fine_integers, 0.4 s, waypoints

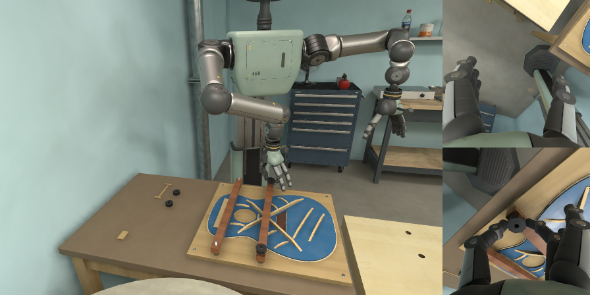R 297 -24 77, 0 -1 -100, 86 51 0, 28, tips 0 -23 145, 23 84 142, 0 22 146, -23 85 142. L 371 415 275, -1 1 -100, 0 -100 -1, 126, tips 0 76 145, 23 -74 147, 0 -74 147, -23 -74 147. Base. Camera 1226 -391 670, -90 15 -41, 17 98 -3
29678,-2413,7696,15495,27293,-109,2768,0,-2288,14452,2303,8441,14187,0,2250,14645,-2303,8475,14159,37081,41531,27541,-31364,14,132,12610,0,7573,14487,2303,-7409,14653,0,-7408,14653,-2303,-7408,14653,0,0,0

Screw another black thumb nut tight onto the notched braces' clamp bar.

29678,-2463,7685,15170,27527,3,2655,0,-2369,14454,2303,8433,14220,0,2351,14647,-2303,8473,14209,37088,41498,27550,-31402,-2,24,12610,0,7576,14485,2303,-7410,14652,0,-7410,14652,-2303,-7410,14652,-40,-7,2
